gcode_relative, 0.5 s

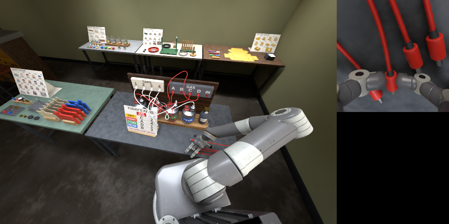R 374 -169 767, 17 17 -97, -67 74 1, 11, tips 0 -21 157, 30 108 170, 0 13 160, -30 104 172. Base. Camera 15 142 1728, 62 -12 -77, -19 -98 0

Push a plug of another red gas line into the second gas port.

G91 G1 X0.3 Y-0.3 Z44.3 A0.0 B0.0 C0.0 S0.0
M100 (thumb) 0.0 -6.0 4.0
M100 (index) 0.0 -2.0 1.6
M100 (middle) 0.0 9.7 7.5
M100 (ring) 0.0 -3.5 1.7
